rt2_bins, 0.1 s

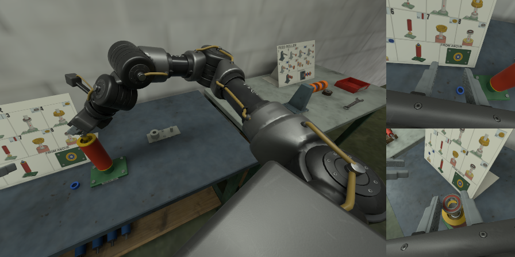R 588 15 264, 58 57 -59, 71 -71 1, 34. L 604 224 213, 75 -34 -56, -41 -91 0, 41. Base. Head -39 44. Camera 114 -50 566, 56 -46 -69, -63 -77 0

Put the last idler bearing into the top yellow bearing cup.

0 128 128 128 128 128 128 254 128 128 128 128 128 128 159 128 128 128 128 128
